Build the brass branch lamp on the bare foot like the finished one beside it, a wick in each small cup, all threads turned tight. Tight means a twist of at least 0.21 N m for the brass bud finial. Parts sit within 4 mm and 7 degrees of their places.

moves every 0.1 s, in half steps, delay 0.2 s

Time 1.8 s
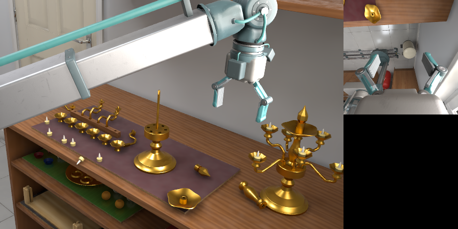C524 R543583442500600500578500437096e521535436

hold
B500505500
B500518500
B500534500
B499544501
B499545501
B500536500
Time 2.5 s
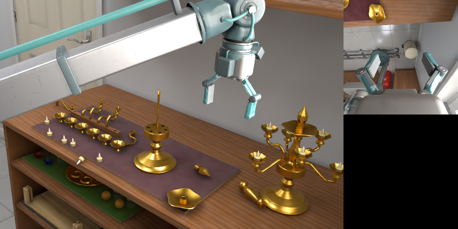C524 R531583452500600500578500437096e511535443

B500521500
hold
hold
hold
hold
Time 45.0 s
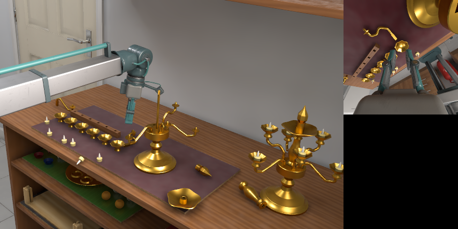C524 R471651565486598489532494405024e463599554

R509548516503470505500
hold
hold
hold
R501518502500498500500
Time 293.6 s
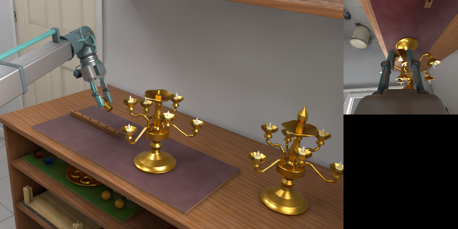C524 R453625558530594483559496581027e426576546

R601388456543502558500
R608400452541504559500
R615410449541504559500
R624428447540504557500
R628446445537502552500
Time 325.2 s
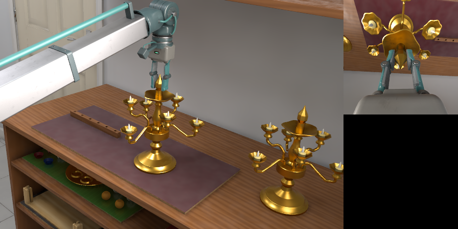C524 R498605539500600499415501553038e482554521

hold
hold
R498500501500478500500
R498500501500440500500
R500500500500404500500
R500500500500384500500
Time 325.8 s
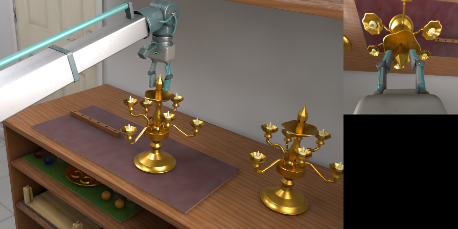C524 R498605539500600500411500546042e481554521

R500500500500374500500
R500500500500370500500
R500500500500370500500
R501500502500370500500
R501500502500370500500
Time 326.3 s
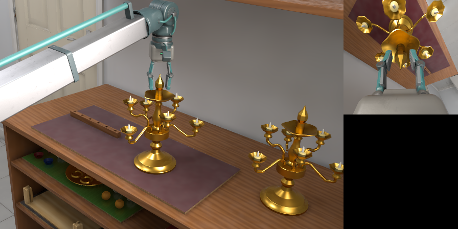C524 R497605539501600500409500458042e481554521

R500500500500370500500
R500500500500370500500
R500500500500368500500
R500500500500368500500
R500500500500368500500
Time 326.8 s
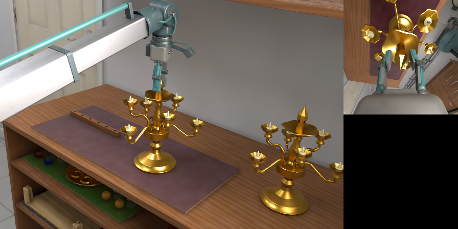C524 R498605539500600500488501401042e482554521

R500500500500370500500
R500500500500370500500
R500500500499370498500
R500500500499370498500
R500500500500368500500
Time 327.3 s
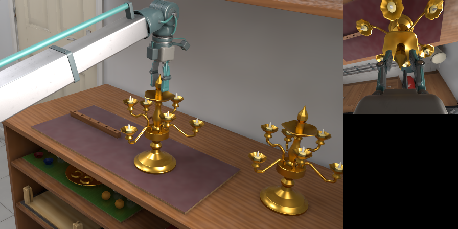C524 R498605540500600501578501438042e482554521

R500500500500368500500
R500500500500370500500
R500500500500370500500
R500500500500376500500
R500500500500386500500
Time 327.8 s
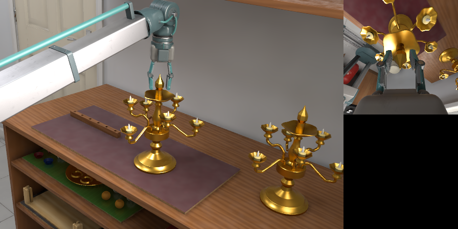C524 R498605539500600500590500543042e482554521

R500500500500416500500
R500500500500452500500
R500500500500482500460
R500500500500496500460
R500500500500500500460
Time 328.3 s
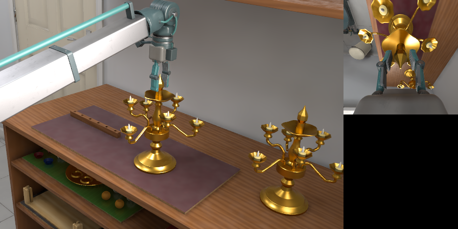C524 R498605540499600500553500585042e482554521

hold
R500500500500500500465
hold
hold
hold
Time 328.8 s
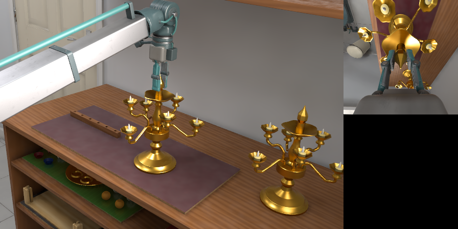C524 R498605539499600500552500585027e482554521

R500500500500522500500
R500500500500560500500
R500500500500596500500
R500500500500618500500
R500500500500628500500
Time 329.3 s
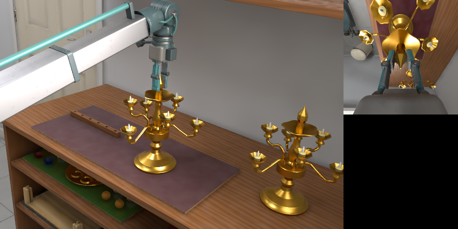C524 R498605539499600500569500572026e482554521

R500500500500632500500
R501500502500634500500
R501500502500634500500
R501500502500632500500
R501500502500632500500
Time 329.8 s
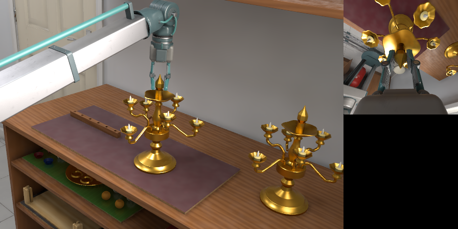C524 R497605539500600500598500481026e482555521

R501500502500632500500
R503500500500634500500
R503500500500634500500
R503500500500634500500
R503500500500634500500
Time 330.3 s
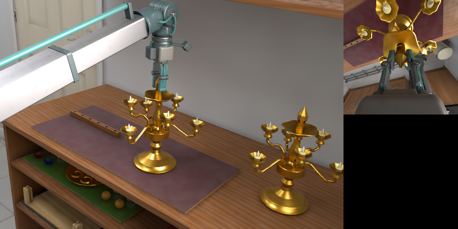C524 R497605539500600500534500406026e481555521

R503500500500632500500
R502500499500626500500
R502500499500614500500
R502500499500588500500
R502500499500550500500
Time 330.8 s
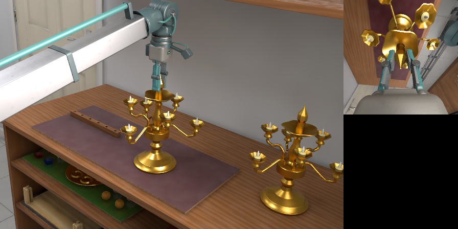C524 R497605540500600500433500426026e481555521

hold
hold
hold
R502500499500504500523
hold
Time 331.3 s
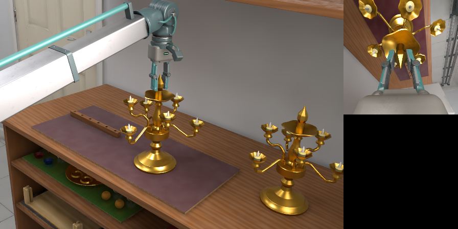C524 R497605540500600500419500441026e481555522

hold
hold
hold
hold
R500496500
R500472500
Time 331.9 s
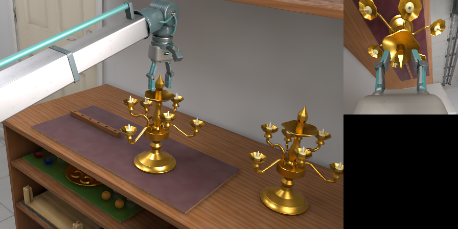C524 R498605539500600500418500443050e482555521

R498444497502500499500
R492418489
R486408476503500498500
R473422458505500497500
R458448439505500497500
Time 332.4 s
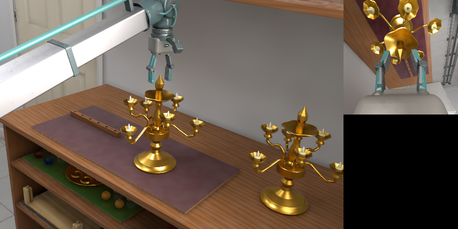C524 R497592538501600501418501443050e480543519

R443480425505500497500
R436504418505500497500
R430518417504500495500
R427526419504500495500
R425530423505500497500
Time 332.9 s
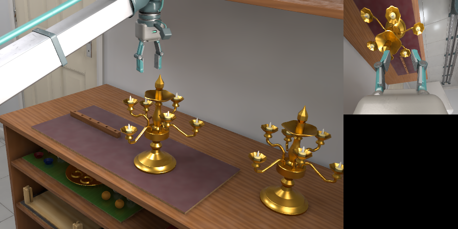C524 R484587522504600505418506443050e466540501

R426530425503500498500
R431526433503500498500
R442522445
R463514468
hold
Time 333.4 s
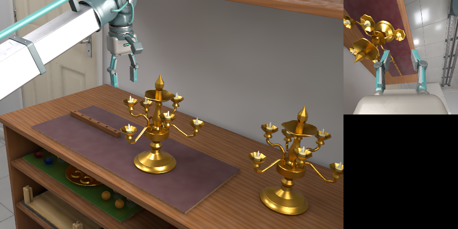C524 R468593506507599508418510443050e449546484

hold
R500500500
hold
hold
hold
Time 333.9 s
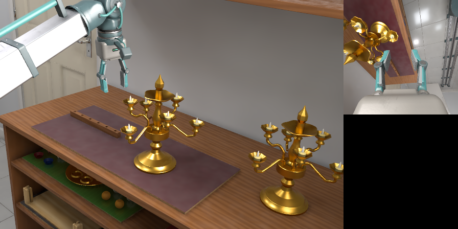C524 R466594504507599508418510443050e447547482

hold
hold
hold
hold
hold
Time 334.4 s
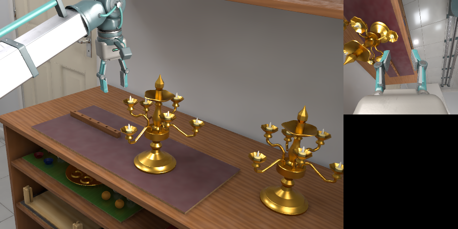C524 R466594504507599508418510443050e447547482

hold
hold
hold
hold
hold
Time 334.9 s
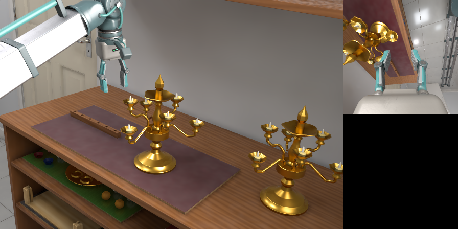C524 R466594504507599508418510443050e447547482

done
